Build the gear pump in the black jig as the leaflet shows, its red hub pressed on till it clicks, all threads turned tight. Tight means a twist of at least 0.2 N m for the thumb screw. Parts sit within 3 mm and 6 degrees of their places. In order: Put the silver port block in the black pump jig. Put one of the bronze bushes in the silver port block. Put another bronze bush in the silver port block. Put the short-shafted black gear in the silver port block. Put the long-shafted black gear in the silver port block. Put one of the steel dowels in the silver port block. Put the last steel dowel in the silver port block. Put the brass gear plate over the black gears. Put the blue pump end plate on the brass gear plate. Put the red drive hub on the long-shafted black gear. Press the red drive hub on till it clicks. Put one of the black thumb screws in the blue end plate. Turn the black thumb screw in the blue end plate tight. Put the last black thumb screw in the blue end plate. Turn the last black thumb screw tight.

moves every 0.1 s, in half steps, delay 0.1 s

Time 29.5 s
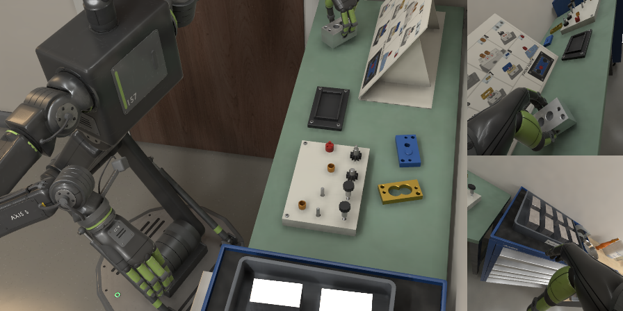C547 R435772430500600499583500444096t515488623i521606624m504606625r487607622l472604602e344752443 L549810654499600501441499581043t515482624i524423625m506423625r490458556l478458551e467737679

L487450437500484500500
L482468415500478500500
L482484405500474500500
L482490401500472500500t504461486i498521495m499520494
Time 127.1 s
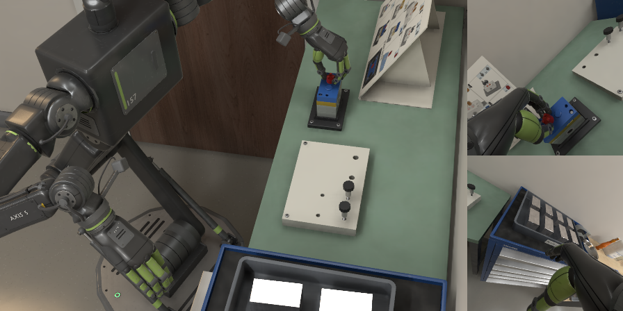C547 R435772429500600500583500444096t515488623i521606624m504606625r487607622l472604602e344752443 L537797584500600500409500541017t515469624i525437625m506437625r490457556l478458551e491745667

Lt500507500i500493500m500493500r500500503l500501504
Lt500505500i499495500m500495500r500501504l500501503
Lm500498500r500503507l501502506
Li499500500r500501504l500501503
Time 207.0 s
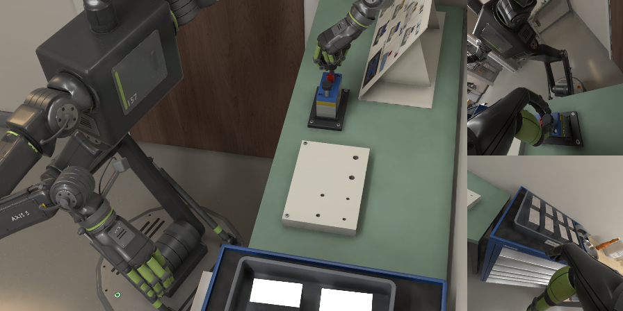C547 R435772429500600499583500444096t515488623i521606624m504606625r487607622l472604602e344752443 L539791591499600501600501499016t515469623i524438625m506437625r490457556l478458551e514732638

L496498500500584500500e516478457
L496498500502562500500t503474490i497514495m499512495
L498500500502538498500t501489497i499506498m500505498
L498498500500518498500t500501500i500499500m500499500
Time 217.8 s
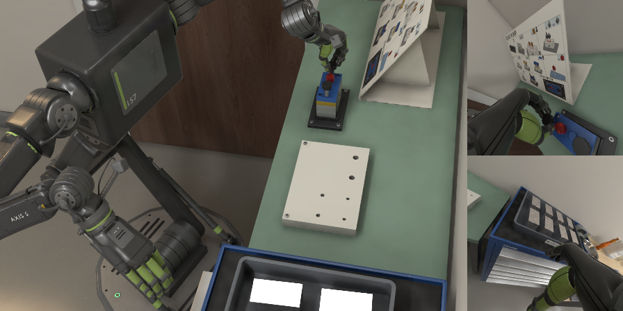C547 R435772429500600500583500444096t515488623i521606624m504606625r487607622l472604602e344753443 L538791590499600500411499454016t517469624i524437625m505437625r490459558l479459552e506734651

L498500502500602498500t502468486i497516495m500516493
L498500502500602500500i497516494r499499499l500499499
L498500502500600500500r499499499
L498500502500598498500t501470487i498515494
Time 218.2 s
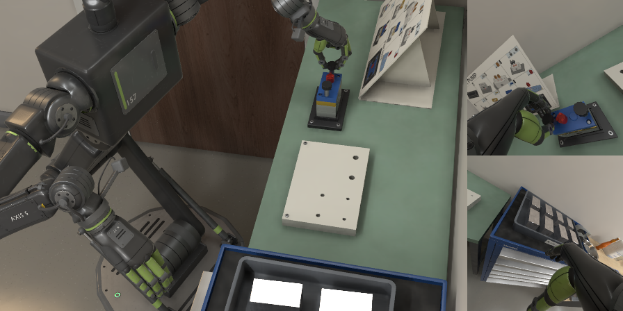C547 R435772429500600500583500444096t515488623i521606624m504606625r487607622l472604602e344753443 L538792590499600501402499519016t517469624i523437625m505437625r490458557l478458551e490745667

L500500502500594498500t500471488i498515495m500515493r500499499
L500500502498588500500e467528516
L500500502498570500500
L500498502498552500500t500473489i498514495m500514494
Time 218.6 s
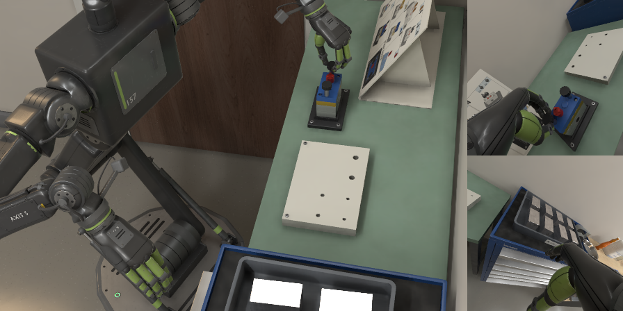C547 R435772429500600500583500444096t515488623i521606624m504606625r487607622l472604602e344753443 L538792590500600501432500573016t516469624i524437625m506437625r490457556l478458551e483751672

L500498502498530502500i498513495
Lt500474490
Lt499476491i498512496m500513495
L500498500500500500500t498483494i498508497m500509496
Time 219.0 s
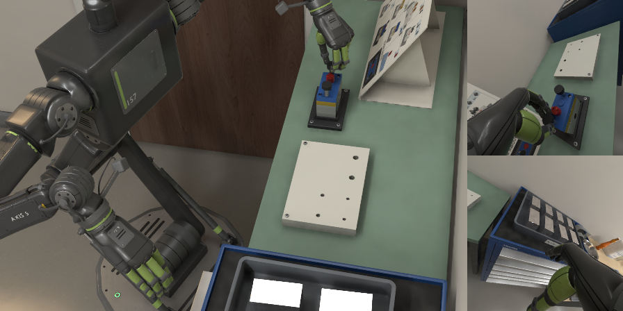C547 R435772429500600500583500444096t515488623i521606624m504606625r487607622l472604602e344753443 L538792590499600500442500582017t516469624i524437625m506436626r490457556l478458551e483751672

L500500500500502500500
L500500500500526500500
L500500502500560500500t499480493i498510497m500511496
L500500502500578500500t500475490i498513496m500514494
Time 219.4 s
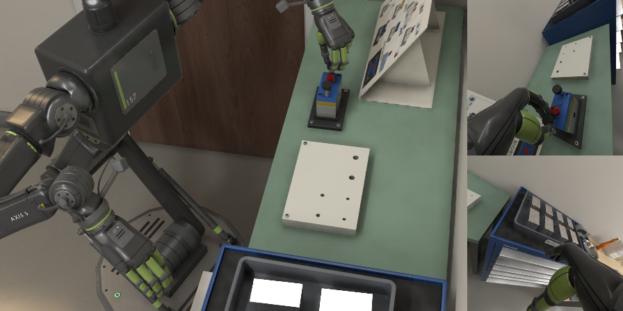C547 R435772429500600500583500444096t515488623i521606624m504606625r487607622l472604602e344753443 L538792590499600500461500592017t516469624i523437625m506436625r490457556l478458551e484749671

L502500500500580500500t501470488i498515495m499516493
L502500500500580500500t501466485i497518494m499518492
L500500500500582500500t502463482i497519493m499519491
L500500500500582500500t501465483i497518493
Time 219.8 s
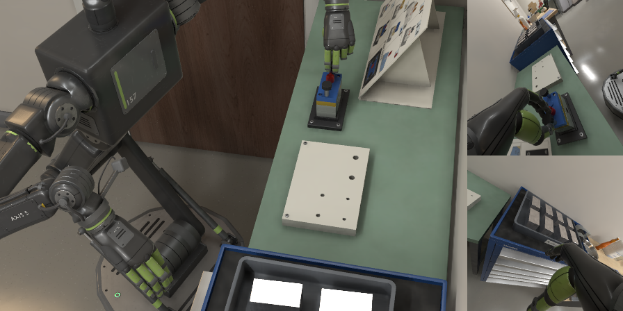C547 R435772429500600499583500444096t515488623i521606624m504606625r487607622l472604602e344753443 L538792591499600500520500598016t516469624i523438625m507437625r490457556l478458551e494743665

L500500500500582500500t501468485i498516493m499517492
L500500500500572498500t500470487i497515494m498515493
L498500500502556498500t499473489i497514495m498514494e536472458
L498500500502534500500t496474489
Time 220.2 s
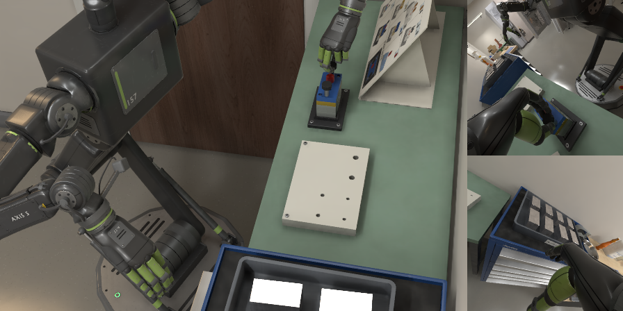C547 R435772429500600499583500444096t515488623i521606624m504606625r487607622l472604602e344753443 L539792590499600500565501576016t519468624i523437625m505438625r490457556l478458551e503737656

L498500500
L498500500500504500500i499515495
hold
Lt493474489
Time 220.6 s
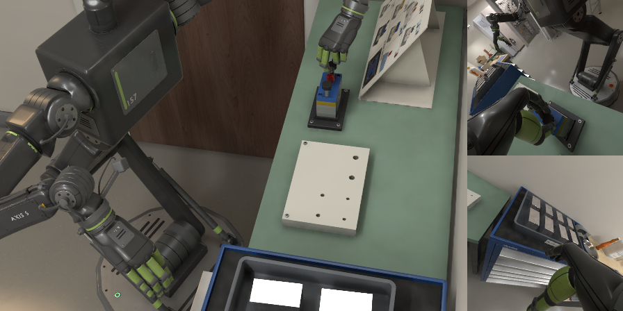C547 R435772429500600499583500444096t515488623i521606624m504606625r487607622l472604602e344752443 L539792590499600500570501572016t520468624i523437625m505438625r490457556l478458551e504736654

L498500500502504500500
L498500502500530500500
L498500502498564498500t492474490i498514495m501512495
L498502502498582498500
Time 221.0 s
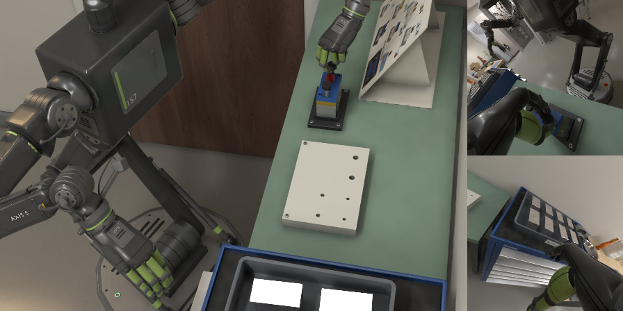C547 R435772429500600500583500444096t515488623i521606624m504606625r487607622l472604602e344752443 L539792590499600499584501554016t519468624i523437625m505438625r490457556l478458551e508734649

L498502502500586500500t491475490
L498502502502576500500e530484447
L498502502502560500500t488475489m501511495
L498500502502538498500
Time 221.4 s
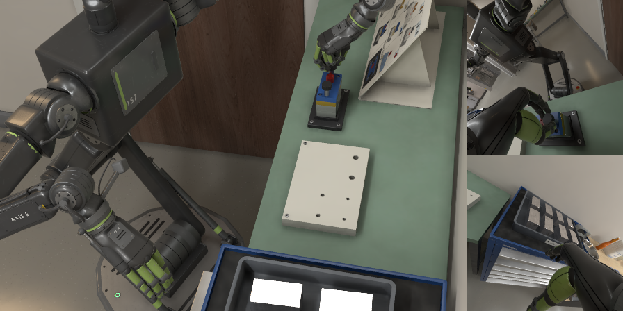C547 R435772429500600500583500444096t515488623i521606624m504606625r487607622l472604602e344753443 L539792590499600499600501503016t522468624i523436625m506439625r490457556l478458551e514731639

Lt486473488i499516494
hold
hold
Lt488476490i498511496m500510495
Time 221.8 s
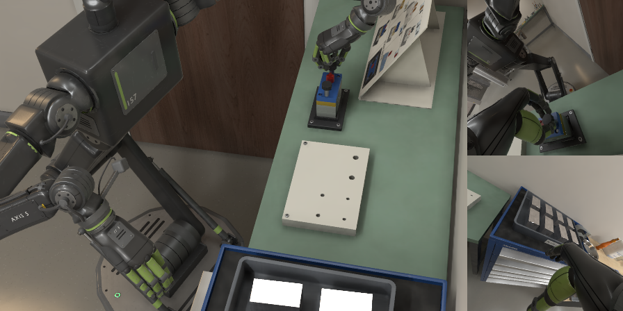C547 R435772429500600500583500444096t515488623i521606624m504606625r487607622l472604602e344753443 L539792591499600500600501497015t520468624i524438624m506437625r490457556l478458551e514731638

Lt495490497i499504499m500505498
L498500500t501501500i500498500m500501500
Lt501503500i500496500m500498500
L498500502500502500500t500505500i500495500m500496500
L498500502t496507500i500492500m500492499r500500503l501502502
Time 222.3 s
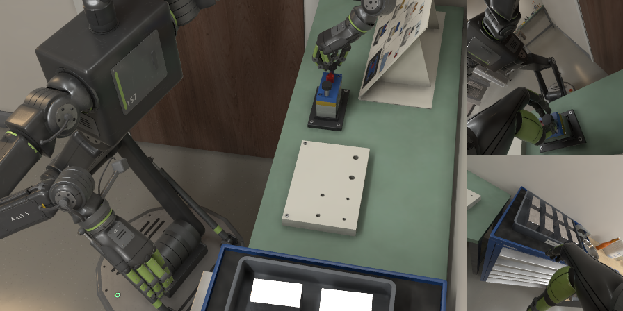C547 R435772429500600500583500444096t515488623i521606624m504606625r487607622l472604602e344753443 L539792591499600500600501496022t522472624i524434624m506435625r490457556l478458551e514731638

Lt495506501i500495501m500493500r500501504l500501503
Lt495503500i499498501m500496500r500502507l501502505
Lt497501500l500501504
L498488502t498500500m500501500r500499503
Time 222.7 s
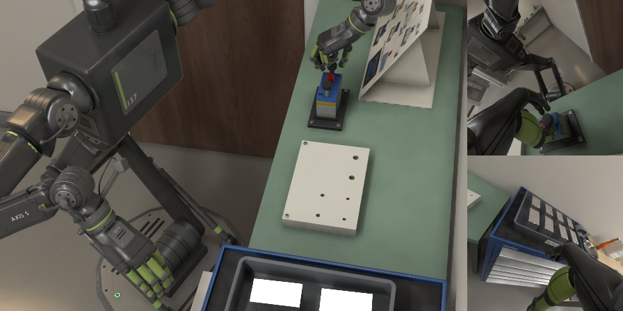C547 R435772429500600500583500444096t515488623i521606624m504606625r487607622l472604602e344753443 L539792591499600500600501496033t517477624i524429625m506429625r490459562l479460555e514731638

L498476502t499504500i500496500m500497500r500500502l500500502
L490464498500492500500t499509500i500491500m500492500r500500502
L478458495500478500500r500501502l500500502
L456456492500458500500
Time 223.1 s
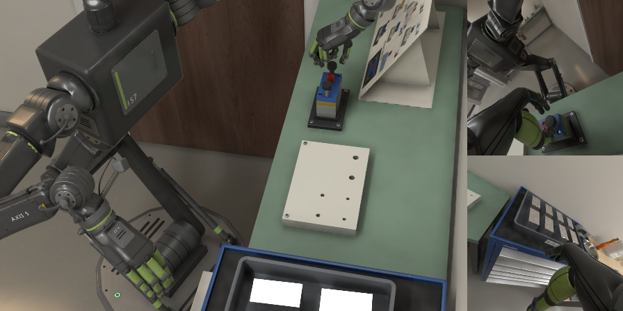C547 R435772429500600500583500444096t515488623i521606624m504606625r487607622l472604602e344753443 L538787590499600500600501500044t515483624i524423626m506423625r490459565l478460558e513730640

L435460487500438500500r500501501l501500501e459506566
L427462485500428500500e449514574
L425462485498426500500l501501501e445526573
L425462483498426500500
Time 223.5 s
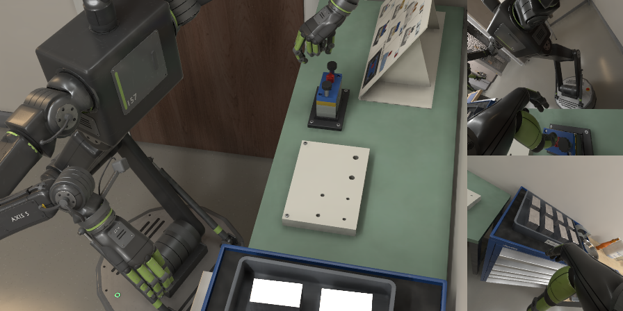C547 R435772429500600500583500444096t515488623i521606624m504606625r487607622l472604602e344753443 L524778587500600501589500545050t515486624i524421626m506421625r490460566l479460559e503733655

L425464483498428502500
L439482489498442502500
L460504492498460502500
L480508495500478502500
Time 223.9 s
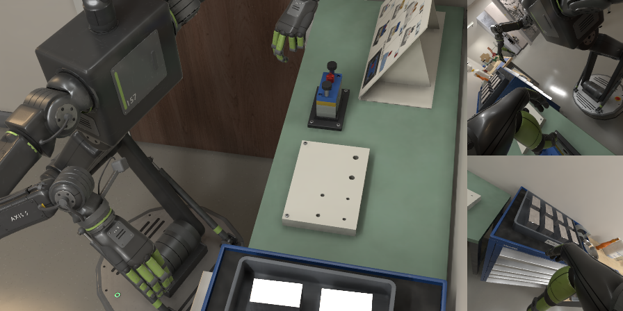C547 R435772429500600500583500444096t515488623i521606624m504606625r487607622l472604602e344752443 L510773584500600500560500580050t515486624i524421626m506421625r490460566l479461560e493742665

L494504498500492500500
hold
hold
hold
